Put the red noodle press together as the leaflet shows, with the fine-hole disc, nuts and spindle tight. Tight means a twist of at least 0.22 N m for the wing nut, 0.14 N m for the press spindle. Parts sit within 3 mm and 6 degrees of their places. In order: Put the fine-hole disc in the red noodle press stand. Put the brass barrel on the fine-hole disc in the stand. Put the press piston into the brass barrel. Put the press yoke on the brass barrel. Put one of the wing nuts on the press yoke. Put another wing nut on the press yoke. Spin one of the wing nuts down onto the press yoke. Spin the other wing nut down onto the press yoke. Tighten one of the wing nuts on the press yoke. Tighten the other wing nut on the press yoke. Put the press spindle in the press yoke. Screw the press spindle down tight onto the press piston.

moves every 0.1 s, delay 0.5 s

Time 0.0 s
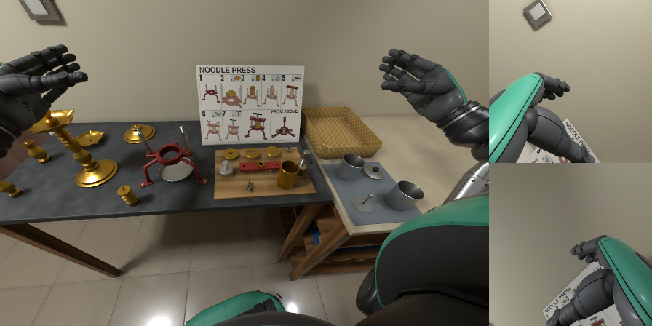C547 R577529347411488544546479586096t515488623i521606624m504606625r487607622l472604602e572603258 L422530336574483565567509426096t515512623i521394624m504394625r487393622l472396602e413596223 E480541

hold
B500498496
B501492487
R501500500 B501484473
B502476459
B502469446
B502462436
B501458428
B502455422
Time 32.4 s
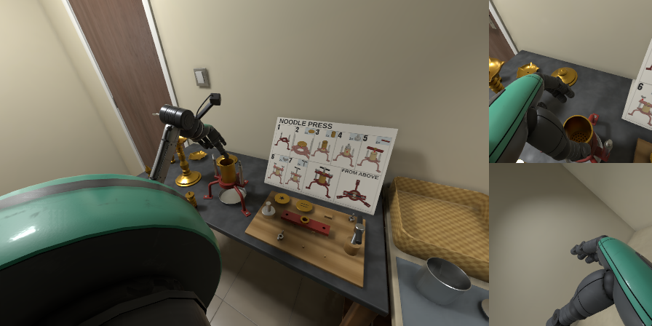C533 R635534191513488598596479485096t515488623i521606624m504606625r487607622l472604602e549608167 L475570387546588513525501403073t515497625i524410626m506409626r490460566l479461560e428590307 E552529

Lt500513499i494488499m500541463
Lt500511499i493491498m501531455
Li496495498
Li498498499
Lm500500496
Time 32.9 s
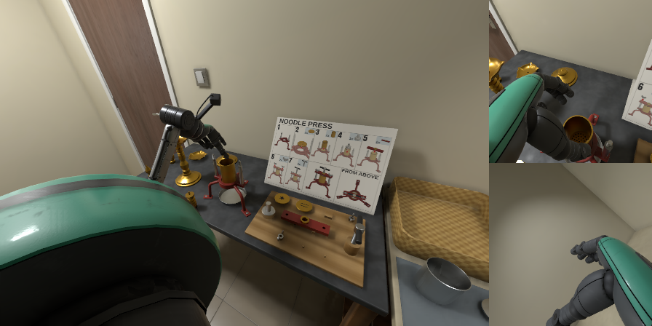C533 R635534191513488598596479485096t515488623i521606624m504606625r487607622l472604602e549608167 L475571387546588513525501403073t515499625i523406626m506418623r490460566l479461560e427590307 E552529

hold
L503500497t500495501i500505501m500500499
L509500493500501501500t500489501i500510501
L519500486501503504500t500485501i500512500
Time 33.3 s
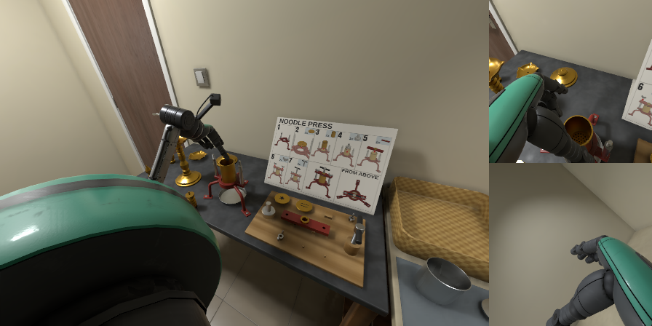C533 R635534191513488598596479485096t515488623i521606624m504606625r487607622l472604602e549608167 L475571387546588513525501403071t515512623i515395624m506456577r490460566l479461560e427590307 E552529

L529501478501506507500t500487500
L538501473501509509500t500488500i500508499
L545501471501511512500t500487500i500512500
L548503470501513514500t500488500i500513500e496478523
L549507470500515514500t500494500i500506500m500500499l500500499e498473527
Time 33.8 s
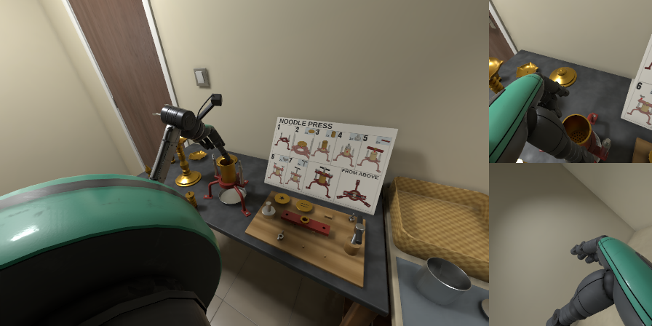C533 R635534191513488598596479485096t515488623i521606624m504606625r487607622l472604602e549608167 L477571386546588513525501403063t515507624i515402626m506456574r490460566l479461560e428590307 E552529

L545515472500515514500t500501500m500499500l500501500
L538523475499515513500t500498500i500502500m500500501
L529534479498514513500t500496500i500506500m500500499
L519543484497513512500t501487498i501515498m500500497r500500497l501499498
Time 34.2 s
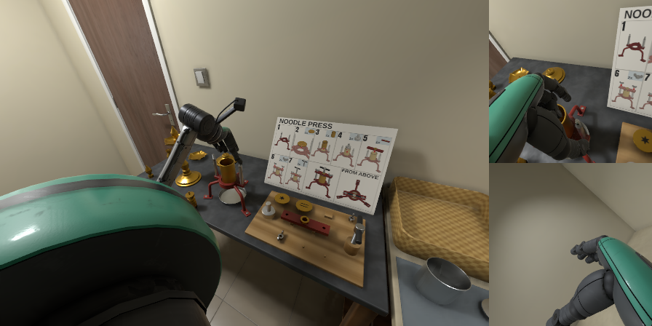C533 R635534191513488598596479485096t515488623i521606624m504606625r487607622l472604602e549608167 L490571376536593510514506401039t515490624i515415625m506457574r490460566l479461560e427587310 E552529

L510547489498512510500t500499500i500501500m500500499r500500501l500499500
L502545493498510507500i499496500m500500501r500500501e491503490
L499537496498507505500l500500501
L499526498499504503500m500500501
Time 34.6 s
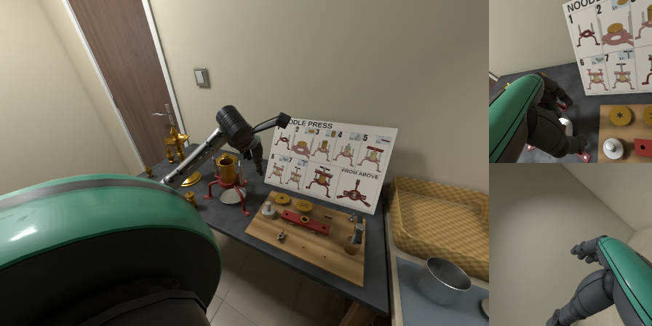C533 R635534191513488598596479485096t515488623i521606624m504606625r487607622l472604602e549608167 L508577365518598506493507400031t515485624i515422625m506456574r490460566l478461560e427577320 E552529

L500515499500502502500
L500506500500501501500
hold
hold
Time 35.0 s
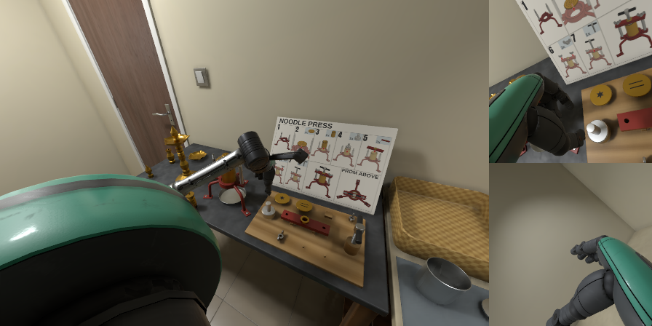C533 R635534191513488598596479485096t515488623i521606624m504606625r487607622l472604602e549608167 L512595360503600501476502403023t515480624i516428625m506456573r490460566l478461559e425576319 E552529

L499506502t500496500i500502501
L499514504t500495500i500504501
L499519503
L499518502t500495499i500505499
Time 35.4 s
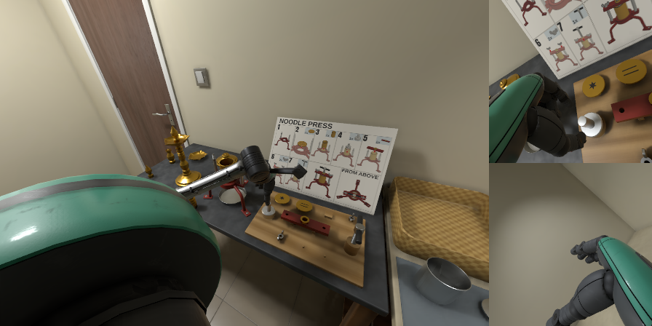C533 R635534191513488598596479485096t515488623i521606624m504606625r487607622l472604602e549608167 L512603359500600500472500404026t515482624i515425625m506456574r490460566l479461560e424577318 E552529

L499515500t500499500i500502500
L500511500i500501500
L500506499
L500503500
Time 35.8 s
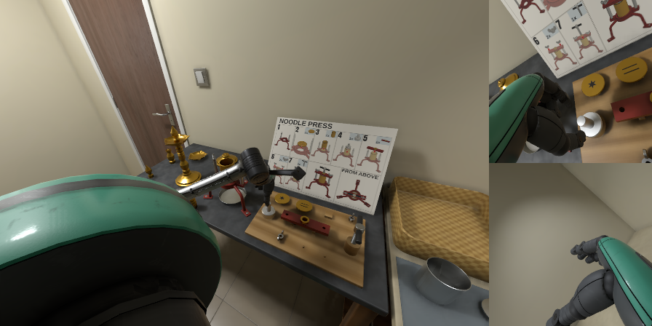C533 R635534191513488598596479485096t515488623i521606624m504606625r487607622l472604602e549608167 L511605360500600500472500404023t515479624i515426626m506456574r490460566l479461560e424577317 E552529

hold
hold
L500499500
Lt500495500i500506500
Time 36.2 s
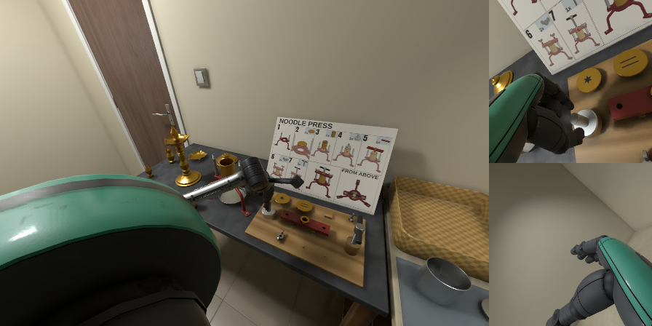C533 R635534191513488598596479485096t515488623i521606624m504606625r487607622l472604602e549608167 L511612360500600500472500404019t515476624i515429626m506456574r490460566l479461560e423579315 E552529

hold
Lt500495500i500507500
Lt500496500i500507500
Lt500496500i501507500
Lt500496500
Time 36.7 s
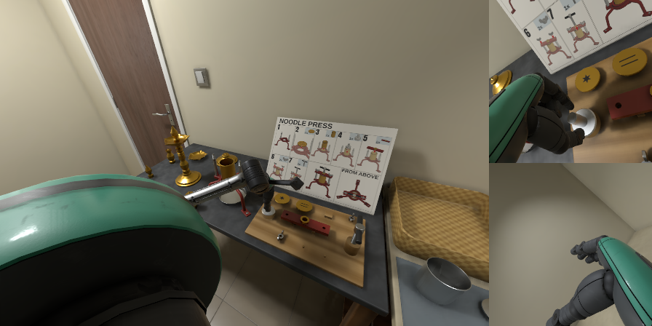C533 R635534191513488598596479485096t515488623i521606624m504606625r487607622l472604602e549608167 L511612360500600500472500404019t515476624i515430626m506456574r490460566l479461560e423579315 E552529

Lt500499500i501504499
Lt500494498i501508497m500500499r500500499l500500499
Lt501489496i502513495m500500497r500500497l500500497
Lt501485495i502515495l501500497
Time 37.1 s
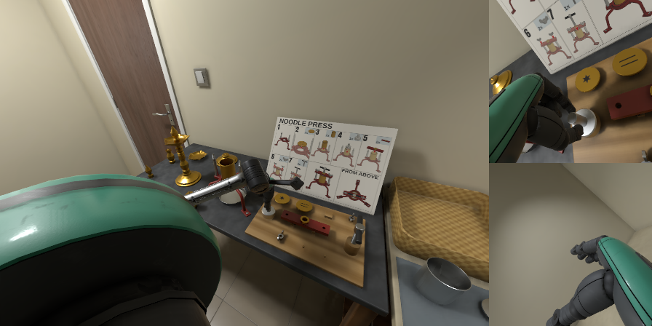C533 R635534191513488598596479485096t515488623i521606624m504606625r487607622l472604602e549608167 L511612360500600500472500404008t515470624i515438626m506456574r490460566l479461560e423579315 E552529

Lm500500497r500500497
Lm500500497r500500497l501499498
Lt502486496m500500497l501500498
Lm500500497r500500497l500500498
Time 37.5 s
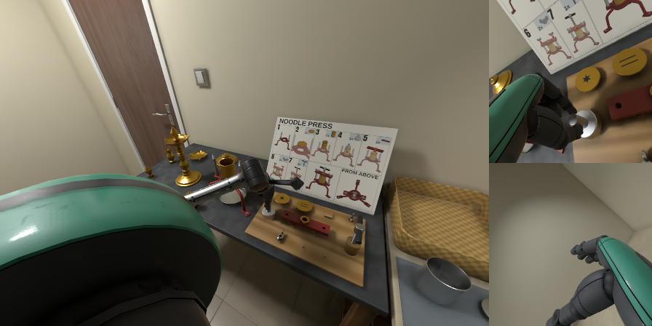C533 R635534191513488598596479485096t515488623i521606624m504606625r487607622l472604602e549608167 L511612360500600500472500404006t515470624i516441626m506456574r490460566l478461559e423579315 E552529

Lm500500497r500500497l500500498
L500498500
L500493500m500500497r500499497l500499498
L500486500
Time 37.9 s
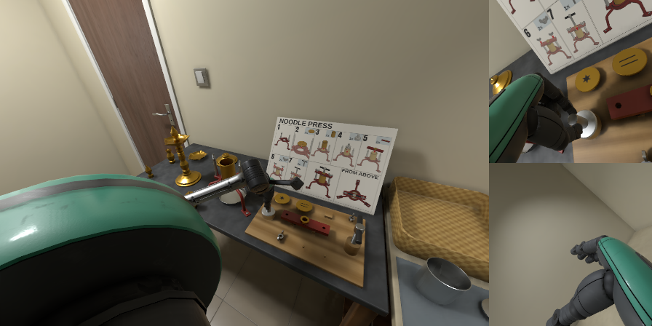C533 R635534191513488598596479485096t515488623i521606624m504606625r487607622l472604602e549608167 L511612360500600500472500404005t515469624i516442626m506456570r490460562l479460556e423579315 E552529

L500476500
L500467500m500499498r499499499l500499499e503490511
L500456500e505487515
L500450500e508485518
L500446500t502485496i502513495r500498499e510483520
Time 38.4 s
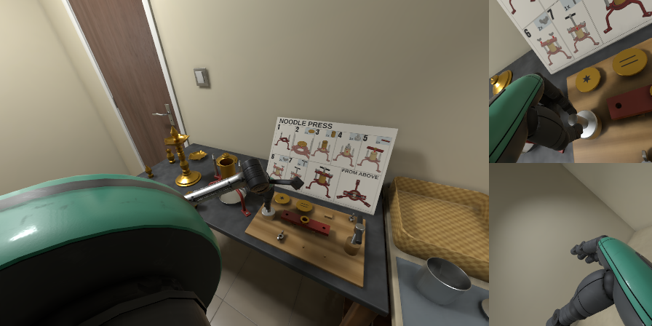C533 R635534191513488598596479485096t515488623i521606624m504606625r487607622l472604602e549608167 L511611360500600500472500404006t515469624i516442626m507456566r490460558l479460553e423579315 E552529

L499446501e510479521
L499446501e505467522
L497447503e501458520
L489450508e497468512
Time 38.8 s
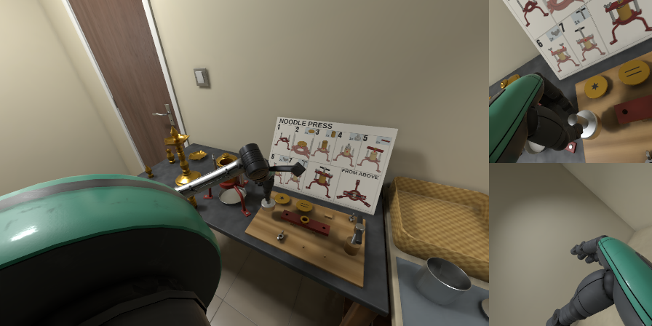C533 R635534191513488598596479485096t515488623i521606624m504606625r487607622l472604602e549608167 L511599360500600500472500404006t515469624i516442626m507455563r490458557l478459551e424576319 E552529

L481456515e498484505
L471468523e499504498
L464479529e495510493
L460490532e491514489
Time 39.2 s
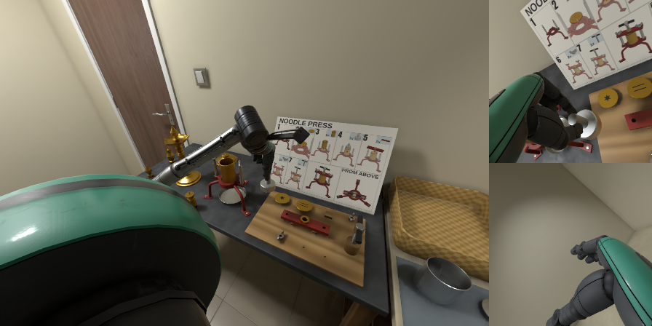C533 R635534191513488598596479485096t515488623i521606624m504606625r487607622l472604602e549608167 L511578360500600500472500404006t515469624i516441626m507455563r490457556l478458551e428567327 E552529

L458497533e491516488
L458502533
L460505532
L467508527
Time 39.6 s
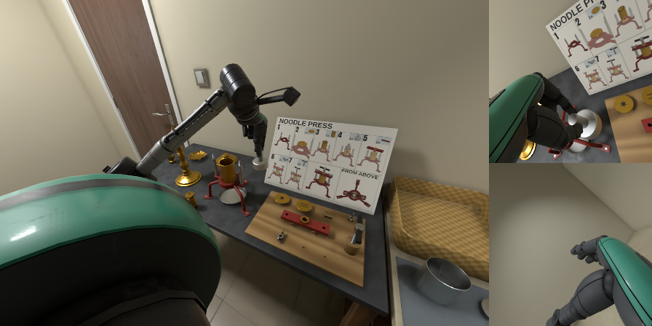C533 R635534191513488598596479485096t515488623i521606624m504606625r487607622l472604602e549608167 L504560366500600500472500404006t515469624i516441626m507455563r490457556l478458551e427559330 E552529

L474511521
L483513513
L491513507
L497508502
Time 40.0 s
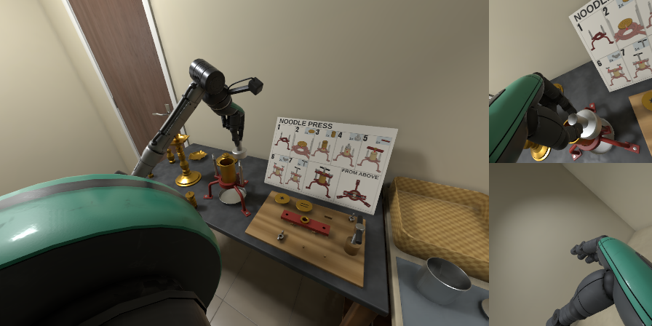C533 R635534191513488598597479485096t515488623i521606624m504606625r487607622l472604602e549608167 L488558379501600499472499404006t515469624i516441626m507455563r490457556l478458551e425565325 E552529

hold
hold
hold
L501503500
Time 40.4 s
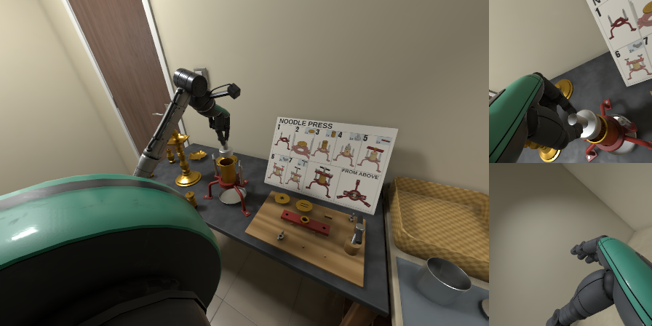C533 R635534191513488598596479485096t515488623i521606624m504606625r487607622l472604602e549608167 L477562388500600499472499404006t515469624i516441626m507455563r490457556l478458551e424570322 E552529

L501508499
L501511499
L501510499
L501509500
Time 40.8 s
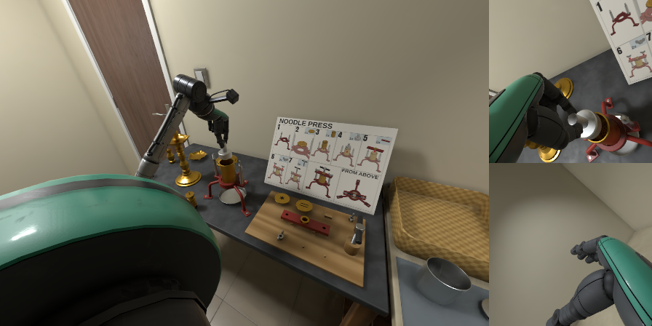C533 R635534191513488598596479485096t515488623i521606624m504606625r487607622l472604602e549608167 L476564388500600499472499404006t515469624i516441626m507455563r490457556l478458551e424572321 E552529

L500509500
L500510500
L500511499
L500514499
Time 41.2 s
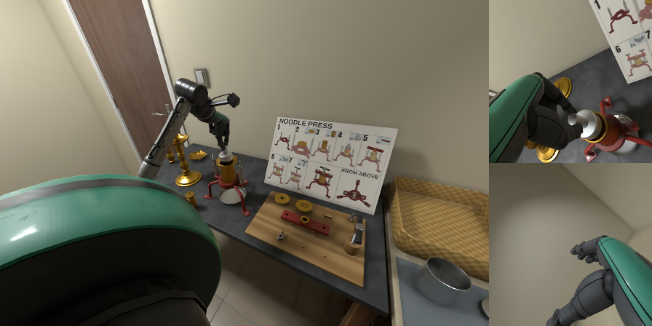C533 R635534191513488598596479485096t515488623i521606624m504606625r487607622l472604602e549608167 L477567388500600500472500404006t515469624i516441626m507455563r490457556l478458551e424574320 E552529

L500518500
L500519500
L500517500
L500513500
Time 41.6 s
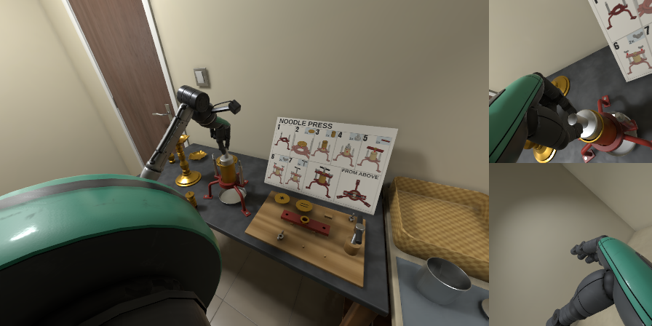C533 R635534191513488598596479485096t515488623i521606624m504606625r487607622l472604602e549608167 L477571388500600500472499404006t515469624i516441626m507455563r490457556l478458551e424576318 E552529

L500510500
L500508499
L500506499
hold
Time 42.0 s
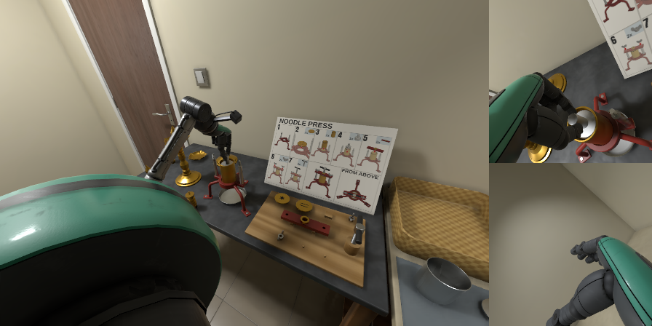C533 R635534191513488598596479485096t515488623i521606624m504606625r487607622l472604602e549608167 L477578388500600499472499404006t515469624i516441626m507455563r490457556l478458551e424580315 E552529

L500501500
hold
hold
hold
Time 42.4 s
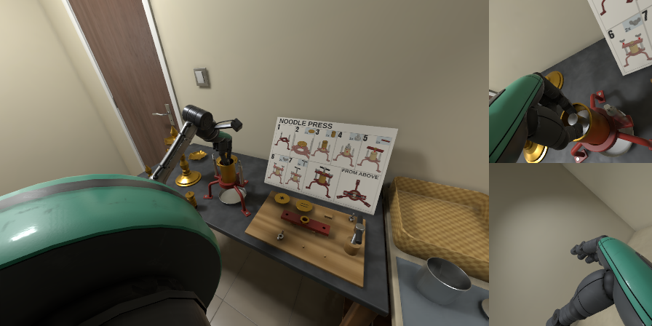C533 R635534191513488598596479485096t515488623i521606624m504606625r487607622l472604602e549608167 L477583388500600500472499404006t515469624i516441626m507455563r490457556l478458551e424582313 E552529

Lt501493498i501507498
Lt500501500i500501500
Li500499500
Lt500501500i500498500
Lt500502500i500497500
Lt500503500i499496500
Lt500505500i499494500
Lt500506500i499493500
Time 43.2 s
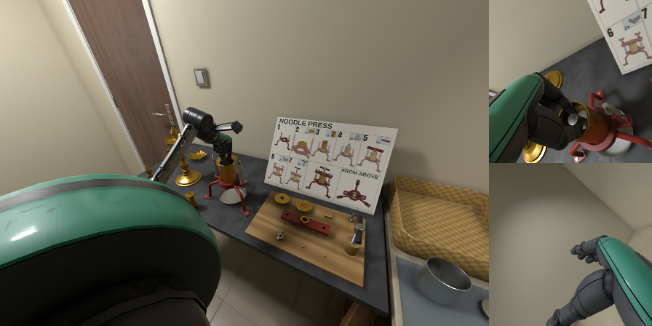C533 R635534191513488598596479485096t515488623i521606624m504606625r487607622l472604602e549608167 L477584388500600500472500404007t515470624i516441626m507455563r490457556l478458551e424583312 E552529

Lt500507500
Li499492501
L500497500t500508501i498491501
L500491500t500509502i498491502e498494504
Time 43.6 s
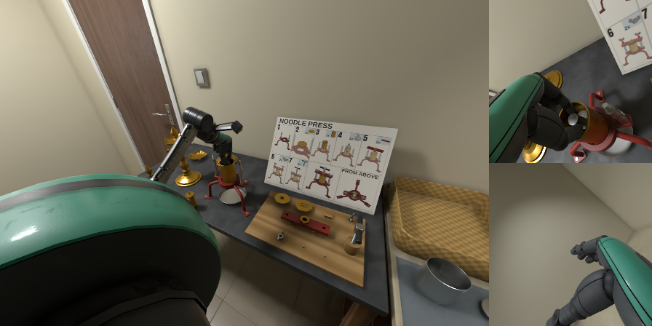C533 R635534191513488598596479485096t515488623i521606624m504606625r487607622l472604602e549608167 L477584388500600500472500404008t515470624i516440625m507455563r490457556l478458551e424583312 E552529

L500483500t501509502i499491502e498490508
L500475500t500503501i499496501m500502511r500503510l501503508
L500473500t500492499i501507499m500502510r500503509
L500478500t500486497i502513497m500500504r500501504l500501503
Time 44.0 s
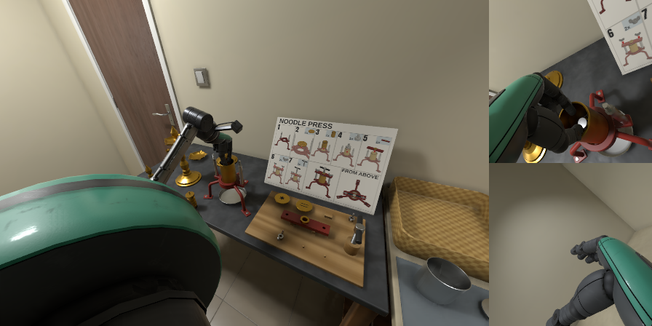C533 R635534191513488598596479485096t515488623i521606624m504606625r487607622l472604602e549608167 L477584388500600500472500404009t515471623i516440624m507455563r490457556l478458551e424583312 E552529

L500486500t499497500i500501500m499499503r500500503l500500502
Lt500502501
Lm500500502r500500502
Lm500500501r500500501
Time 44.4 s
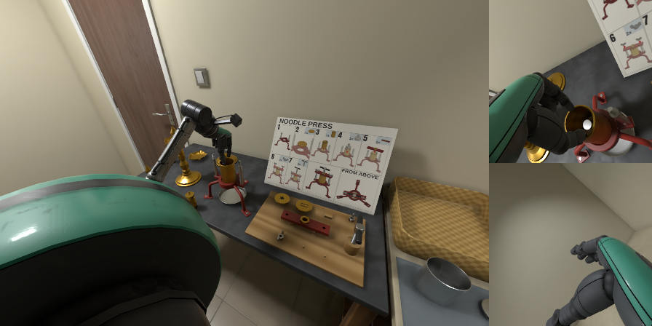C533 R635534191513488598596479485096t515488623i521606624m504606625r487607622l472604602e549608167 L477578388500600500472499404020t516478625i514431626m507456565r490458558l479459553e423579315 E552529

Lt500501500
Li500499500
Lt500505501i500493501m500500504
Lt500516502i501483502m499497520
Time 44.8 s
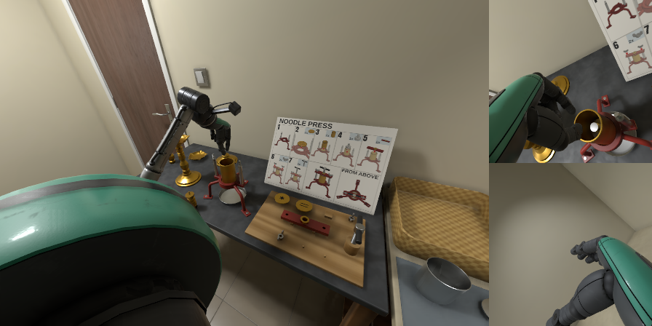C533 R635534191513488598596479485096t515488623i521606624m504606625r487607622l472604602e549608167 L477571388500600500472500404009t515470624i515436625m506456573r490460565l479461559e424576318 E552529

Lt500526501i504472501m498476542
Lt500533498i505474499m499452545
Lt500525497i507478497m500450529
Li505487497m502466508
Lt500505498m502481499
Lm501489499
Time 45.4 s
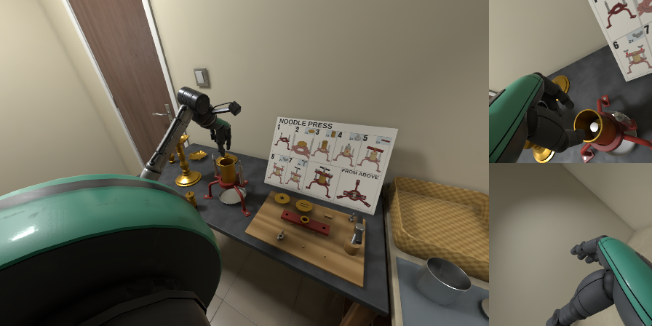C533 R635534191513488598596479485096t515488623i521606624m504606625r487607622l472604602e549608167 L477571388500600500472500404028t515482626i516422627m506456588r490460566l479461559e424576318 E552529

Lm500493500
Lt500501500
Lt500495502i501500500m500503501
L505500496501500499500t500486502i501505500m500509500
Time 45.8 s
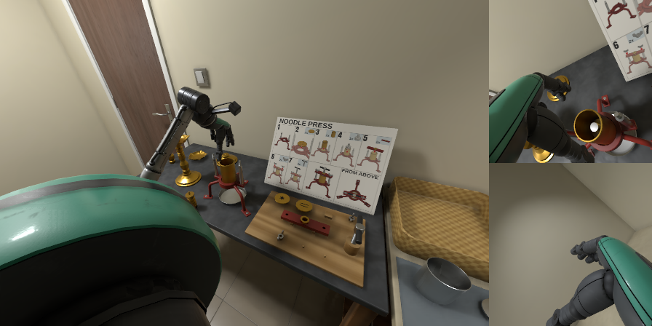C533 R635534191513488598596479485096t515488623i521606624m504606625r487607622l472604602e549608167 L477571388500600500472500404096t515511623i523397625m506401625r490460566l479461559e424576318 E552529

L513500491503501499500t500484501i500509500m500512500
L525501484507502499500i500507499m500511500
L536501480511502498500t500492499m500512500
L547502479514503496500t500495500i500506499m500512500
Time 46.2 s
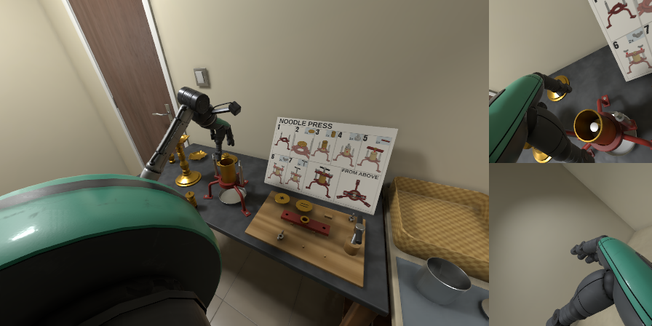C533 R635534191513488598596479485096t515488623i521606624m504606625r487607622l472604602e549608167 L477571388500600500472500404096t515512623i523398625m506394625r490460566l479461559e424576318 E552529

L553503482515504494500t500493500i500510500m500505500e502505498
L556503483514504493500i500504500m500505500e503501502
L555503483512505492500i500504500e506498506
L554502479508505492500i500501500m500502500
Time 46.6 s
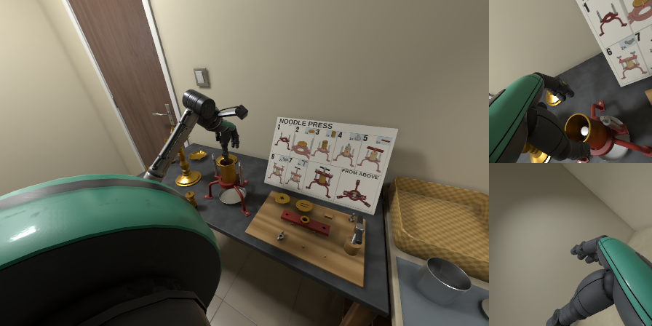C533 R635534191513488598596479485096t515488623i521606624m504606625r487607622l472604602e549608167 L484572384501600506471506405073t515496624i523408626m506407625r490460566l479461559e424578317 E552529

L552503474505505494500i500501500m500501500
L551502471501505495500t500499500m500501500
L549503469498506497500t500501500i500502500
L546508468495506499500t500501500
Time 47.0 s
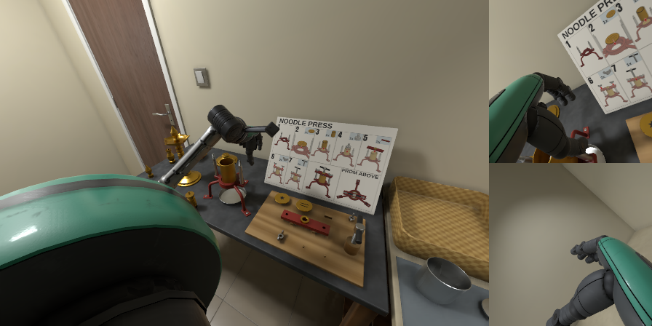C533 R635534191513488598596479485096t515488623i521606624m504606625r487607622l472604602e549608167 L505573377509596526468527409058t515489624i523415626m506417625r490460566l479461559e425580317 E552529

L542514467493505501500t500501500
L533524468491504504500
L522533471490504506500
L508543477489504509500
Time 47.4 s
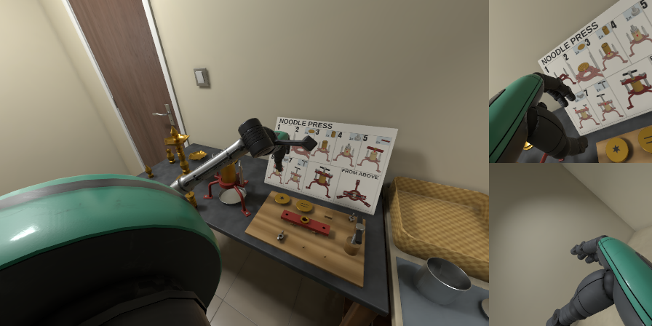C533 R635534191513488598596479485096t515488623i521606624m504606625r487607622l472604602e549608167 L529574365519594529463534414055t515488624i523417626m506419625r490460566l479461559e434576325 E552529

L497549482488504510500
L492550488489504510500
L494546493491503509500m500499500
L497535497494502506500
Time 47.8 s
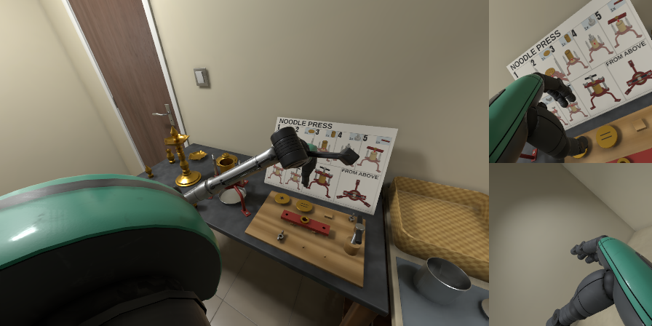C533 R635534191513488598596479485096t515488623i521606624m504606625r487607622l472604602e549608167 L541581353517597519458525413055t515488624i523418626m506419625r490460566l479461559e445579328 E552529

L499524499497501503500
L499513500
hold
hold
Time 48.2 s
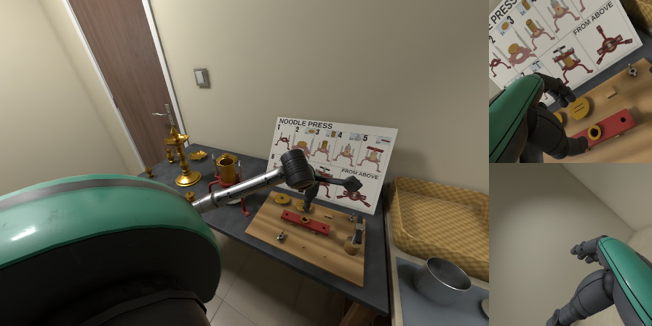C533 R635534191513488598596479485096t515488623i521606624m504606625r487607622l472604602e549608167 L540600346504600504451506413055t515488624i523418626m506419625r490460566l479461559e446584324 E552529

hold
hold
L500508501t500498500i500502500m500502500
L499517502t500497500i500501500
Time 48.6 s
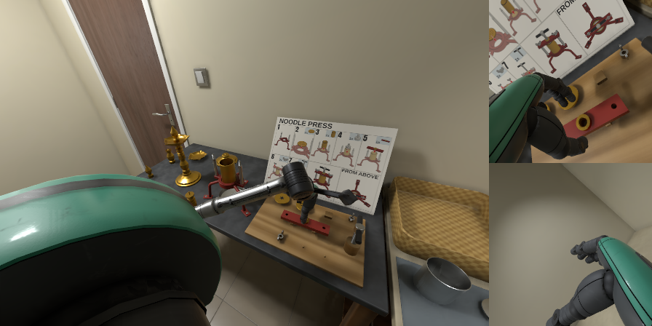C533 R635534191513488598596479485096t515488623i521606624m504606625r487607622l472604602e549608167 L540609346500600500450500414055t515488624i523418626m506418625r490460566l479461559e445586322 E552529

L499523502t501486499i500506500m500507499r500500498l500499499
L499522501t500499500i500501500m500501500r499500500l500500501e494501497
L500519500t500489499i500507499m500506499r500500499l500500499
L500514500t499504500i500500499m500499500r500500501l500500501
hold
L500502499i500497501
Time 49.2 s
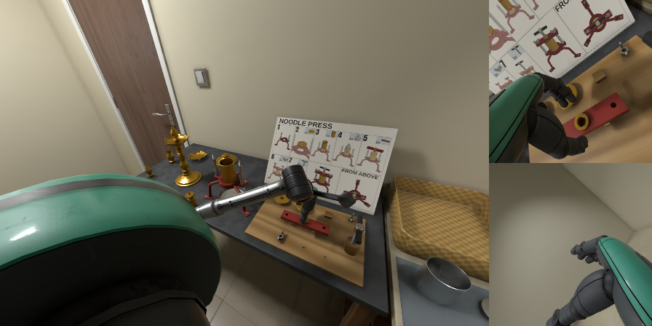C533 R635534191513488598596479485096t515488623i521606624m504606625r487607622l472604602e549608167 L539612346500600500450500414053t515487624i523420626m506419625r490460566l479461559e444586322 E552529

hold
Lt500495500i500504500m500504500
Li500506499
Lm500504500
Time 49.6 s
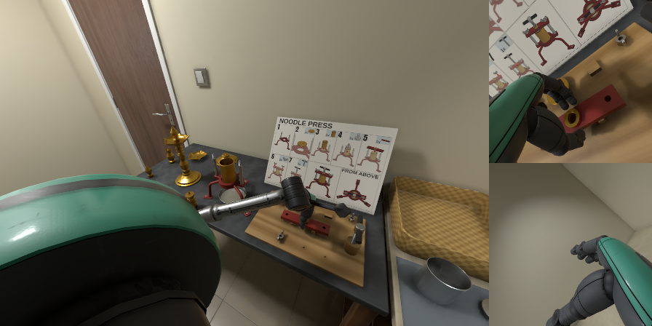C533 R635534191513488598596479485096t515488623i521606624m504606625r487607622l472604602e549608167 L539620346500600500450500414039t515478624i523425625m506424625r490460565l478461559e442587320 E552529

Lt500496500i500504500m500504500
Li500504500m500504500
Lt500497500m500504500
Lt500497500i500499500m500504500
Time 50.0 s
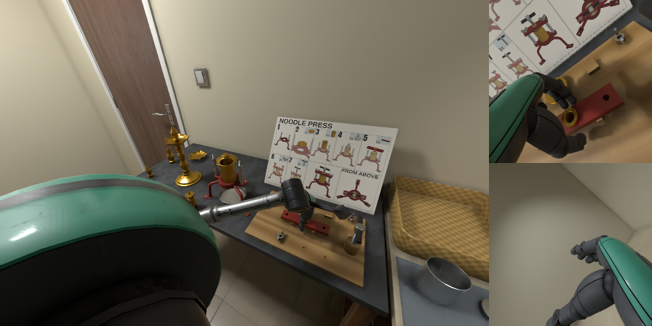C533 R635534191513488598596479485096t515488623i521606624m504606625r487607622l472604602e549608167 L539621346500600500450500414042t515481624i523424625m506424625r490460566l478461560e442587320 E552529

Lt500501500i500499500m501500500
Lt501489497i499505499m500505498r500500499l501500499
Lt502476493i499512497m500511496r500500497l501500497
Lt503468489i498516496m499516494
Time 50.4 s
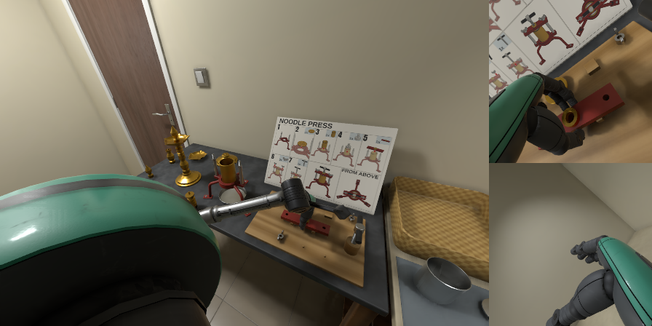C533 R635534191513488598596479485096t515488623i521606624m504606625r487607622l472604602e549608167 L539621346500600500450500414033t515477624i523429625m506428625r490460566l478461560e442587320 E552529

Lr500500497l501500497
Lt503469489i498516496m499516494r500500497l501500498
Ll501500498
Lr500500497l500500498
Ll500500498
hold
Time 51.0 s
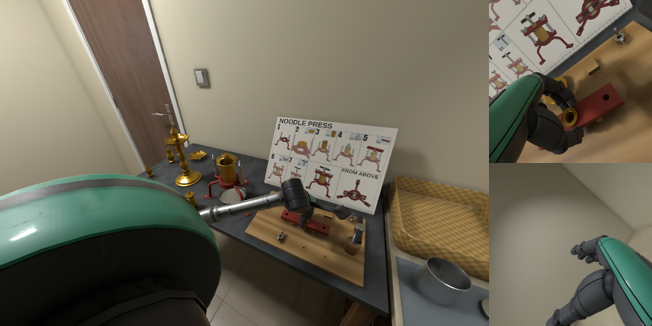C533 R635534191513488598596479485096t515488623i521606624m504606625r487607622l472604602e549608167 L539621346500600500450500414029t515474624i523431625m506430625r490460564l479461557e442587320 E552529

L500498500r500499497l500499498
L500491500
L500481500
L500465501r500499499l500499499
L500453500
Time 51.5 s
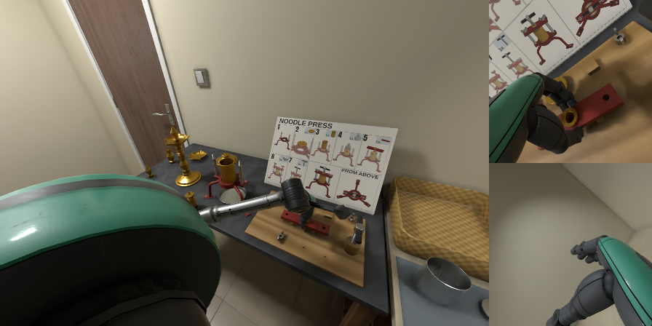C533 R635534191513488598596479485096t515488623i521606624m504606625r487607622l472604602e549608167 L539621346500600500450500414028t515474624i523431625m506431625r490460559l479461554e442587320 E552529

L499445500500501500500
L498442501t503469488i499516495r499499499l500499499
L492443505
L485446510
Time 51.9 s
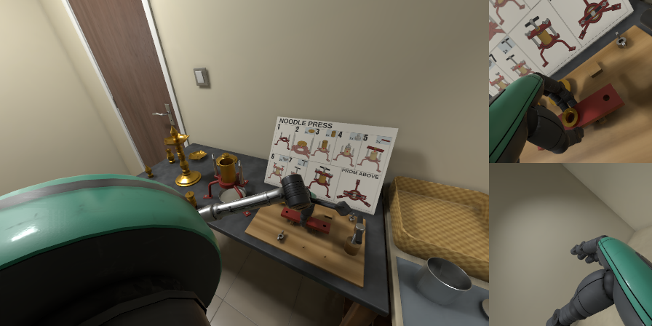C533 R635534191513488598597479485096t515488623i521606624m504606625r487607622l472604602e549608166 L539616346500600500450500414028t515474624i523431625m506431625r490459557l479460552e443586321 E552529

L475453516
L467460521
L460469526
L456475528500501500500
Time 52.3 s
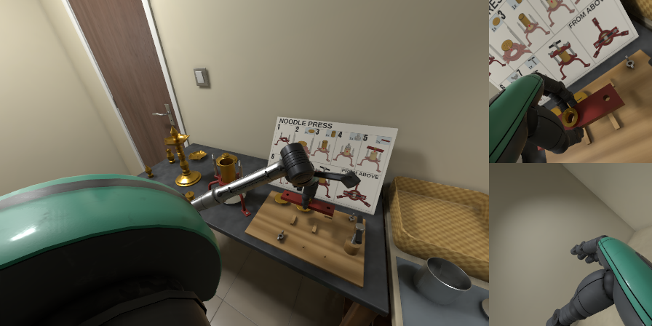C533 R635534191513488598596479485096t515488623i521606624m504606625r487607622l472604602e549608167 L539595347500600500449500414028t515474624i523431625m506431625r490458556l478458551e447583325 E552529

L455479529
L455481529
L455481529
L454482529
